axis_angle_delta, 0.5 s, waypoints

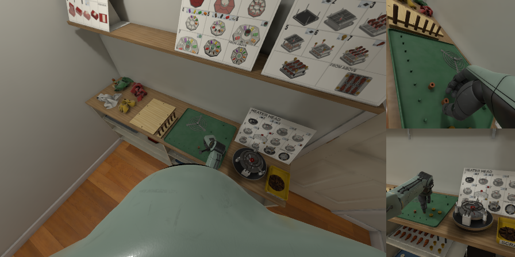R 527 -157 905, 0 0 -100, 100 2 0, 26, tips 20 34 149, 31 78 150, 8 79 150, -14 48 79. Base. Camera 101 -7 1807, 56 -5 -83, -10 -100 0

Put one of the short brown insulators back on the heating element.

position: 0.1 0.0 -1.8; rotation: -0.53 -0.84 0.12 0.1; gripper: 2.3; thumb: 0.0 0.2 0.0; index: 0.0 -0.2 0.0; middle: 0.0 -0.2 0.0; ring: 0.0 0.0 0.0
base: 0.0 0.0 0.0
